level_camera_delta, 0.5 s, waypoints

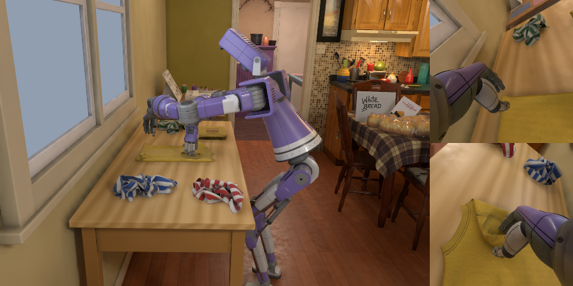R -94 616 1803, 8 95 30, -24 31 -92, 45, tips 15 17 124, 21 77 126, 4 77 126, -13 78 121. L -338 551 1914, -2 100 5, 48 5 -88, 32, tips 15 -23 124, 21 -69 125, 4 -71 125, -12 -71 121. Base. Camera 1450, 1 30 95, 100 -2 0

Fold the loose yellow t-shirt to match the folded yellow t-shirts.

R506492607492499502500t500500500i500499500m500499500r500500500 L497542504499508500501t500500500i500499500m500500500r500500500
